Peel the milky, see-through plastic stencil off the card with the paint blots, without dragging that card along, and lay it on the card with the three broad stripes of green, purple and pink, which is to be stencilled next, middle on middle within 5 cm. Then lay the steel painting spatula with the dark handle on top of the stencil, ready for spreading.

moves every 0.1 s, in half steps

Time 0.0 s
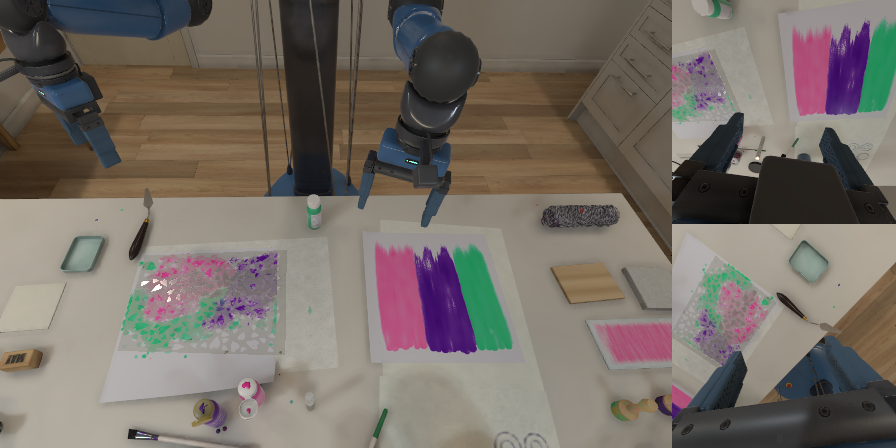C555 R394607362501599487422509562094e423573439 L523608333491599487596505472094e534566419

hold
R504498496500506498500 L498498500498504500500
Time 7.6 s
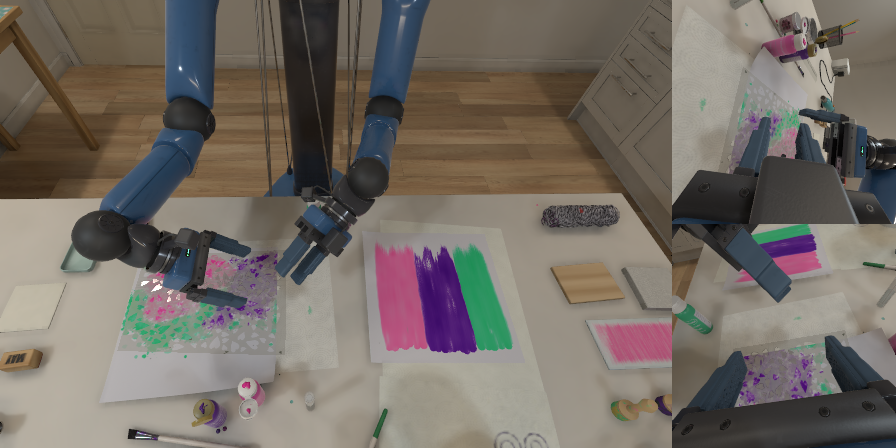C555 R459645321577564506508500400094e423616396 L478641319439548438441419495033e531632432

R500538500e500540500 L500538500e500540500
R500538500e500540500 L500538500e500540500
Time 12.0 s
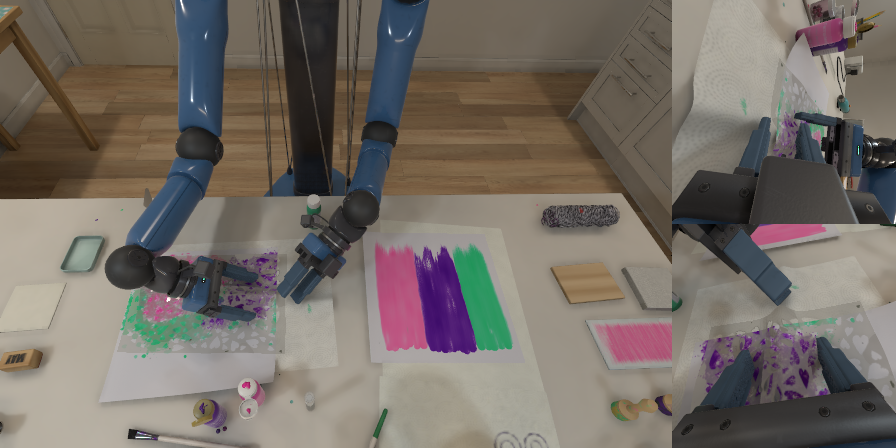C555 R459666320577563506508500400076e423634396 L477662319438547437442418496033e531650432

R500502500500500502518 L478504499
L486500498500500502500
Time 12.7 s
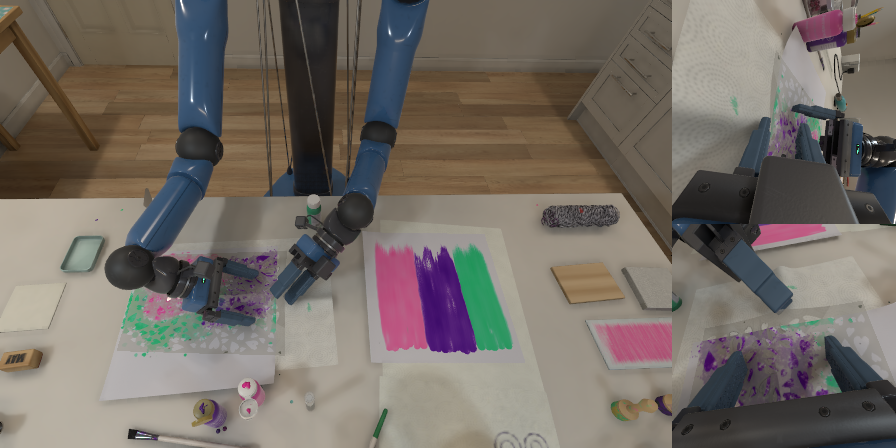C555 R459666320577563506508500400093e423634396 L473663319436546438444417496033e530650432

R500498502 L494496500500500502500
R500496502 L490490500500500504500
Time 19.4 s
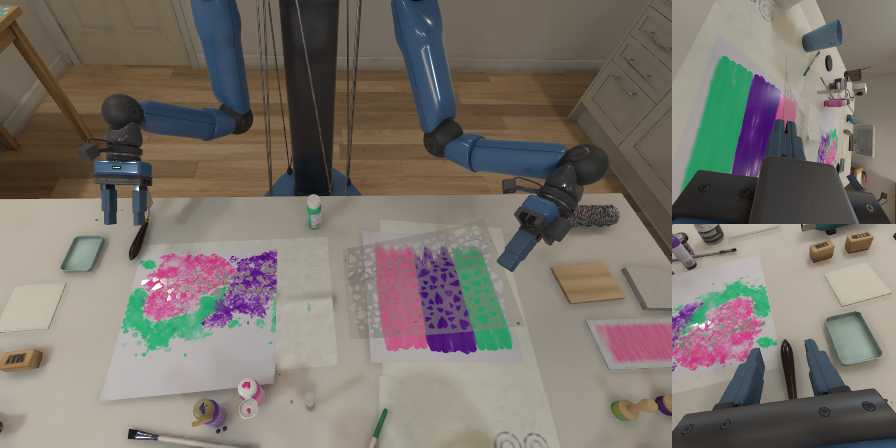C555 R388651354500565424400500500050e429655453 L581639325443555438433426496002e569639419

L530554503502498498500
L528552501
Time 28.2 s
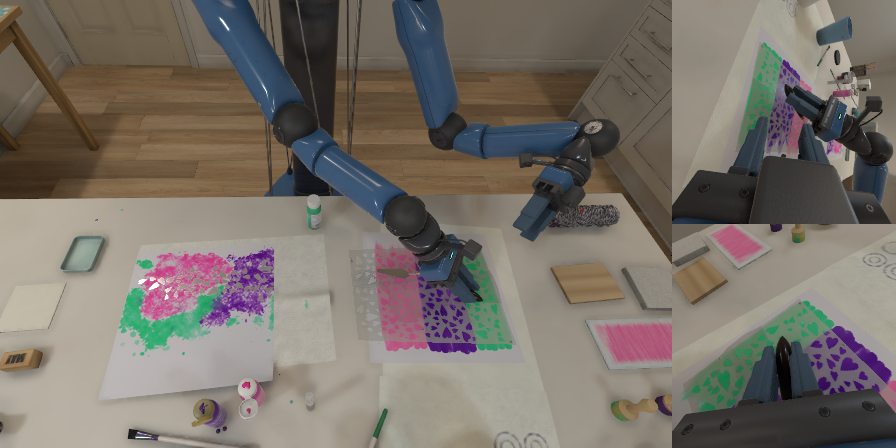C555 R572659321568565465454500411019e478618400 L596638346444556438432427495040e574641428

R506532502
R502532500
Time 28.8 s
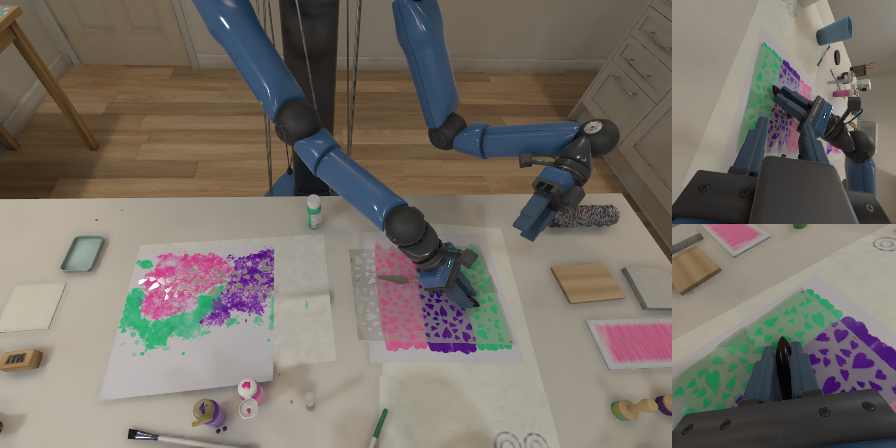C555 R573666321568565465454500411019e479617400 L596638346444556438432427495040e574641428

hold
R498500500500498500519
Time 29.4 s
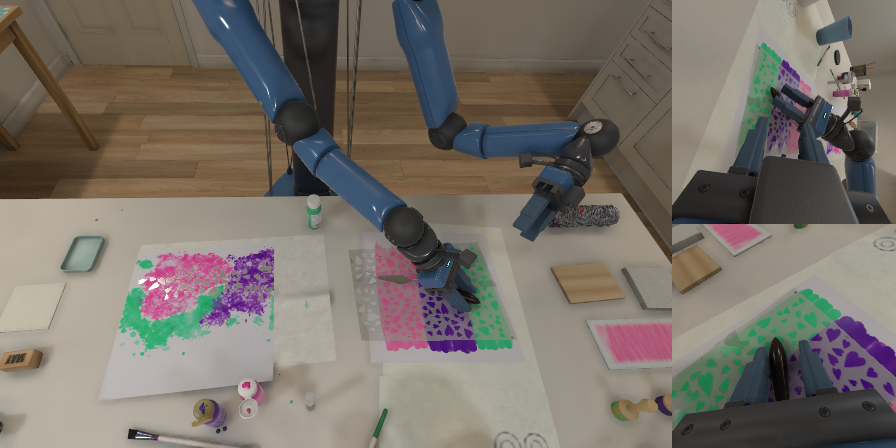C555 R572666321568565466455500411038e479617399 L596638346444556438432427495040e574641428

hold
R500498502500500500503
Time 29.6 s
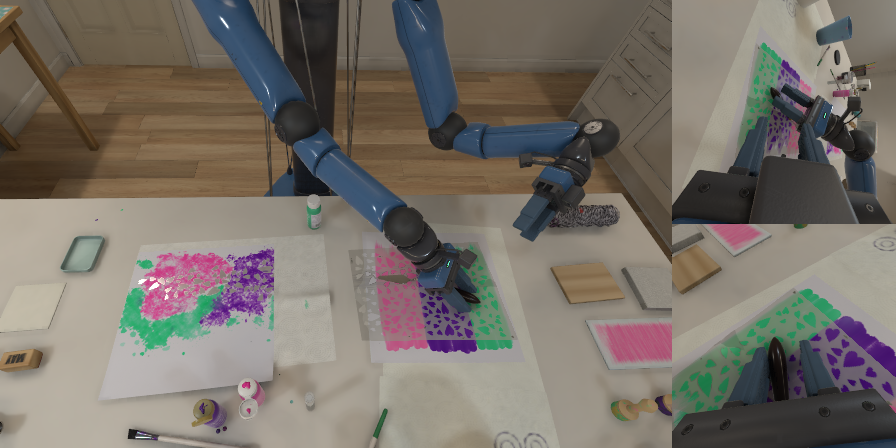C555 R572666321568565466455500411041e479617399 L596638346444556438432427495040e574641428

R498484504
R492466504500500500504
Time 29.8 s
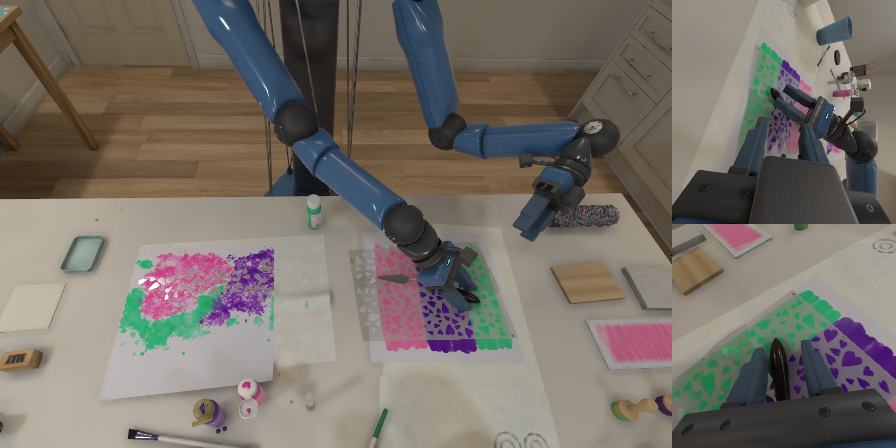C555 R572664321568565466455500411045e479618400 L596638346444556438432427495040e574641428

R484454506
R478448511500500500519
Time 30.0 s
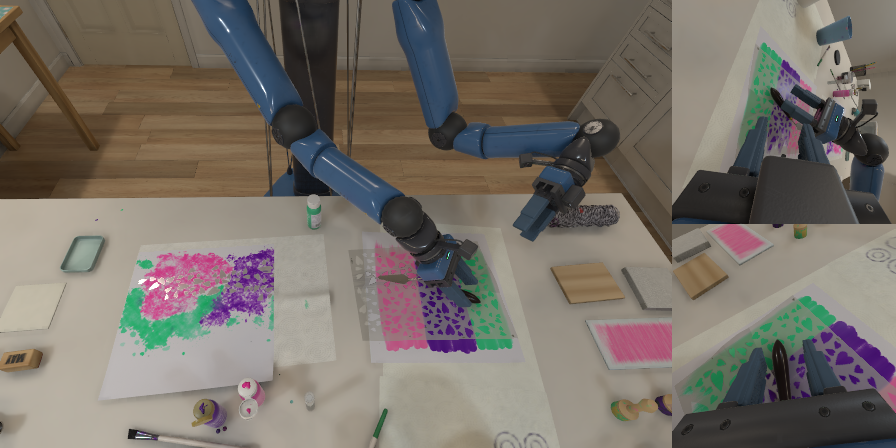C555 R570659322568565466455500411052e477621401 L596638346444556438432427495040e574641428

R472444515
R466444519500500500522
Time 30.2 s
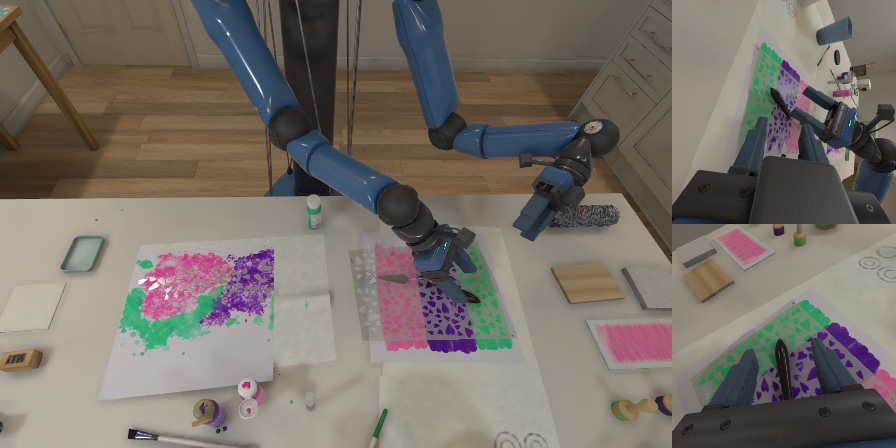C555 R567652324568565466455500411071e475624403 L596638346444556438432427495040e574641428

R461442521
R457440521500500500512
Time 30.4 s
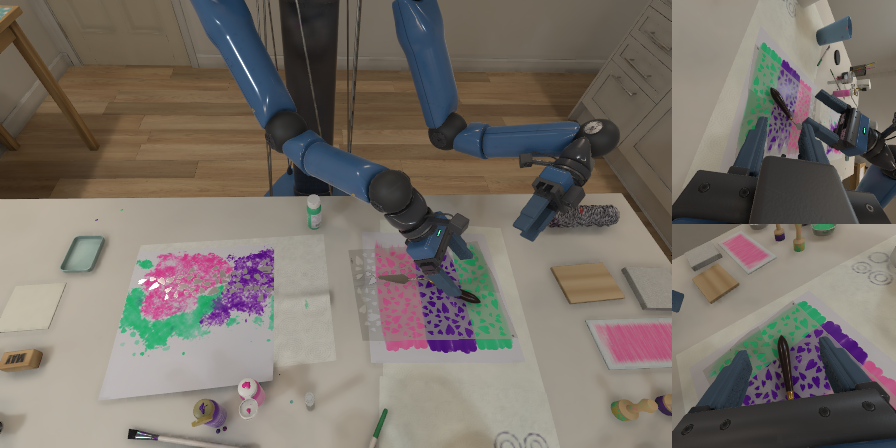C555 R563647326568565466455500411081e472627405 L596638346444556438432427495040e574641428

R462448517
R472462513
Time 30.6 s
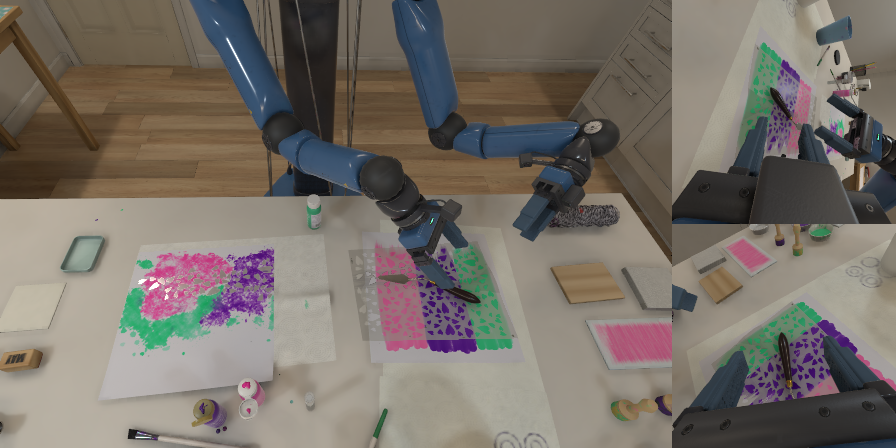C555 R558640328568565465454500411090e470629406 L596638346444556438432427495040e574641428

R486480508
hold
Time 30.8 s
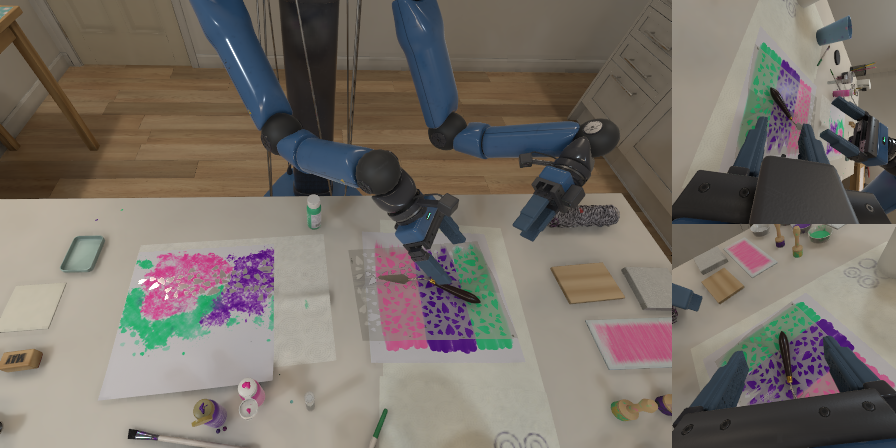C555 R557639329568565465455500411090e469630406 L596638346444556438432427495040e574641428

R500498500
hold
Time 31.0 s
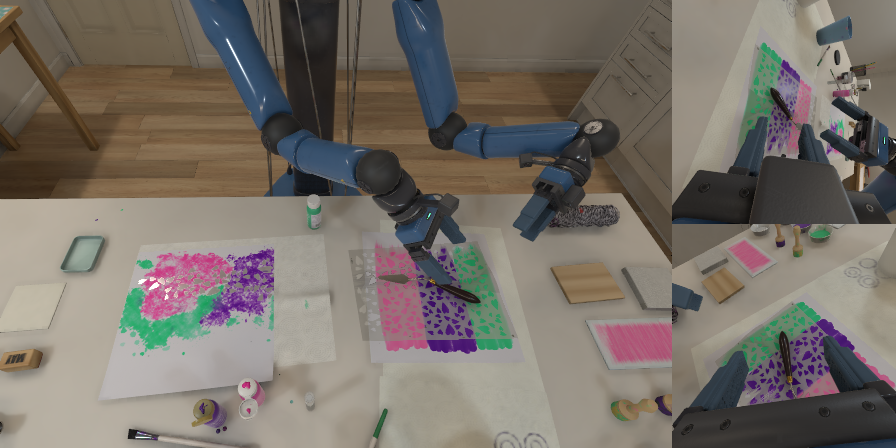C555 R557639329568565466455500411090e469630406 L596638346444556438432427495040e574641428

R500498500
hold
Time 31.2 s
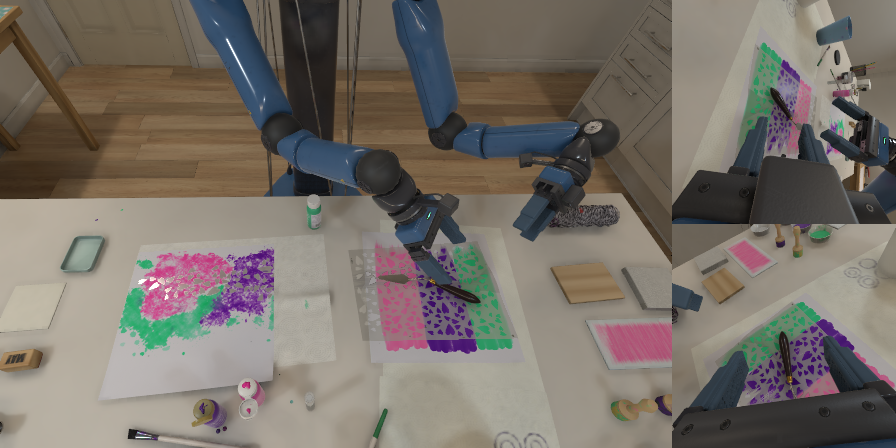C555 R557639329568565466455500411090e469630406 L596638346444556438432427495040e574641428

hold
hold
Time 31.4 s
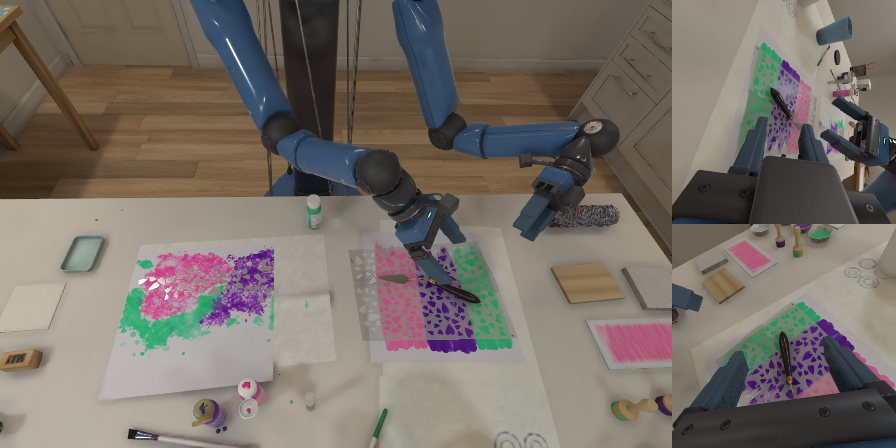C555 R557639329568565466455500411090e469630406 L596638346444556438432427495040e574641428

hold
hold
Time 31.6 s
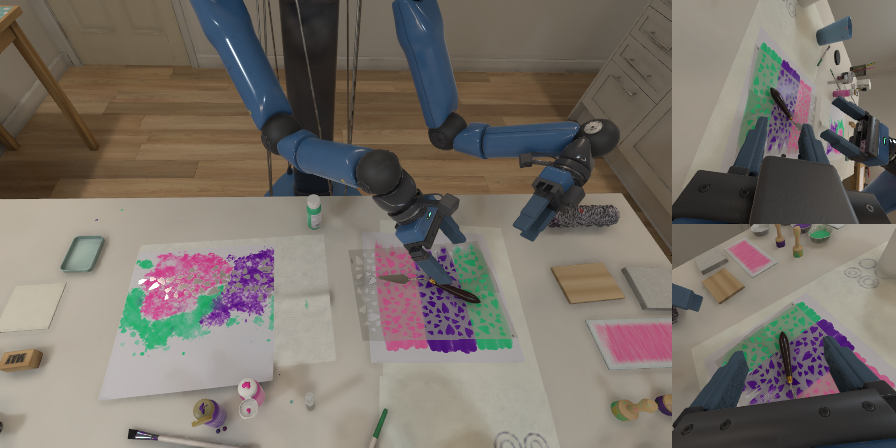C555 R557639329568565466455500411090e469630406 L596638346444556438432427495040e574641428

hold
hold
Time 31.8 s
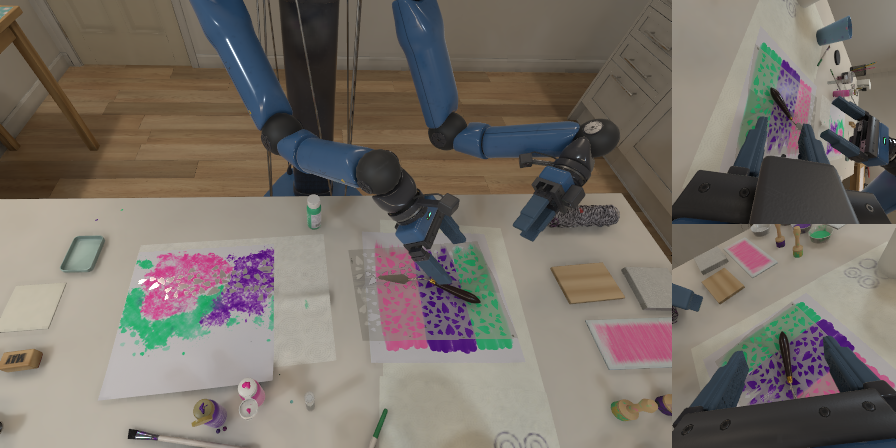C555 R557639329568565466455500411090e469630406 L596638346444556438432427495040e574641428

done
